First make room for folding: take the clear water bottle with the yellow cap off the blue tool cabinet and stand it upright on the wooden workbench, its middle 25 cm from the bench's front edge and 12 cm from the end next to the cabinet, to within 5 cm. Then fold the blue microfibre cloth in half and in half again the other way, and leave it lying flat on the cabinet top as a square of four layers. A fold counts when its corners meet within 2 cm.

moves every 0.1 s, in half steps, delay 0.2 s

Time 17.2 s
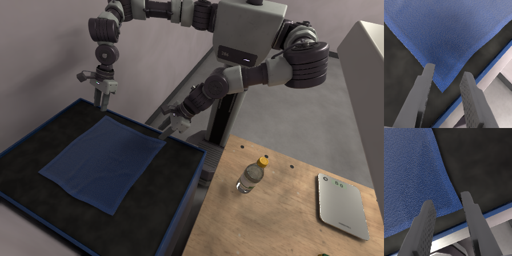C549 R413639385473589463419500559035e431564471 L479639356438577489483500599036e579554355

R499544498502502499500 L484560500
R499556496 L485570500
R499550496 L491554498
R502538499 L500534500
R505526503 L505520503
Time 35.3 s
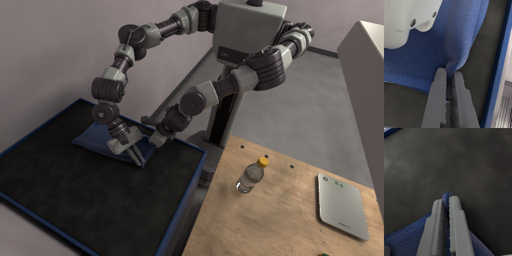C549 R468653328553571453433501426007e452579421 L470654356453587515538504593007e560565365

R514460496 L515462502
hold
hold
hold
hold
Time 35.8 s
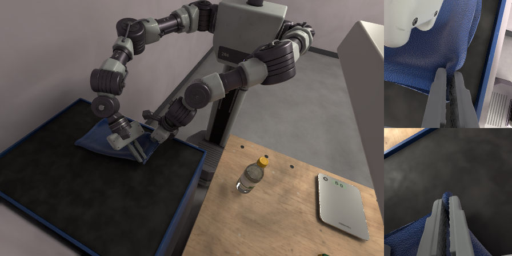C549 R470646328552571453433500426007e450574422 L472647355453587515538504593007e563559363

hold
R504494501
R512474497 L513476503502500499500
R527438491 L526440497504500499500
R538408486 L539408490
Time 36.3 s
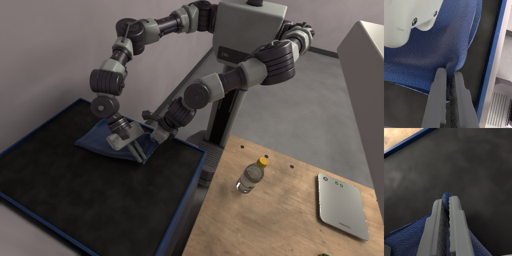C549 R470645327553571453433501426007e450574422 L472646355453587515537504593007e564558363

R545396484 L546398488506502498500
R545394484 L546398488
R545396482 L544400486506500498500
R543398482 L541402485
R543406482 L542410487
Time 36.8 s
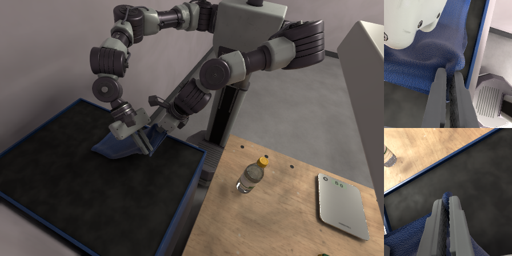C549 R480621323552571453433500426007e451561421 L482622351453587518538501593007e575541360

R543406482 L542410487
R545408482 L544412486
R545408482 L543414484
R545408482 L543414484
R543412484 L541418485
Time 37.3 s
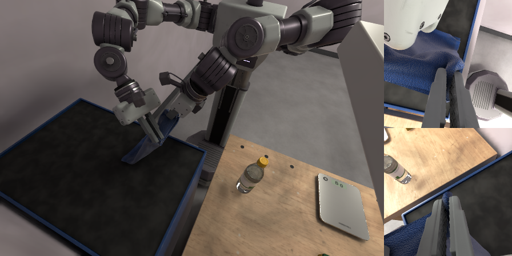C549 R489601319552571453433501426007e456550418 L491601347454587519537500593007e584530361

R540420485 L540424487
R536428486 L536432488
R534434487 L532438489
R527450491 L525454493
R515474496 L514476498
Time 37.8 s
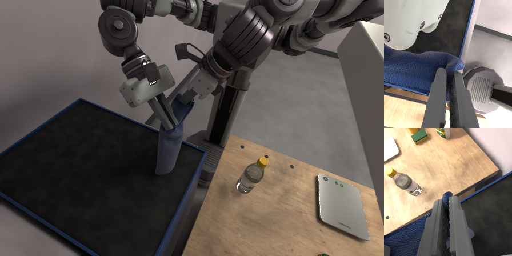C549 R499580314552571453433501426007e468536413 L501581342454587519538500593007e592518365

hold
hold
hold
hold
hold
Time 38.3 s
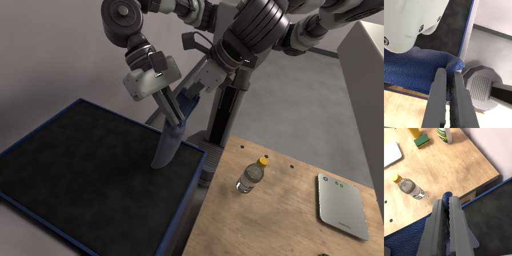C549 R501577314552571453433500426007e470535412 L502578342454587519538500593007e593516366

hold
hold
hold
R501498502
hold
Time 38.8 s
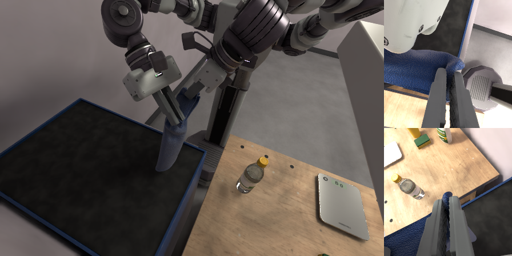C549 R501577314552571453433500426007e470535412 L503578342454587519538500593007e593516366

hold
hold
hold
hold
hold
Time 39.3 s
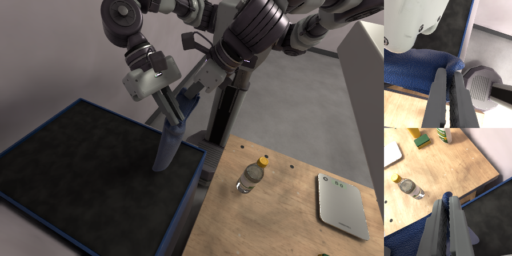C549 R501577314552571453433500426007e470535412 L503578342454587519538500593007e593516366

hold
hold
hold
hold
hold
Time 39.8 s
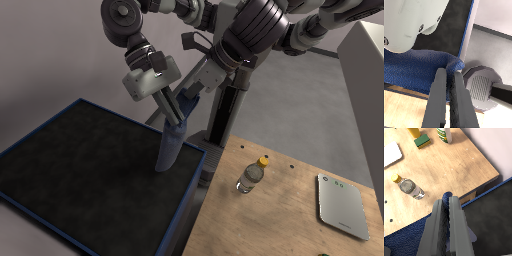C549 R501577314552571453433500426007e470535412 L502578342454587519538500593007e593516366

hold
hold
hold
hold
hold
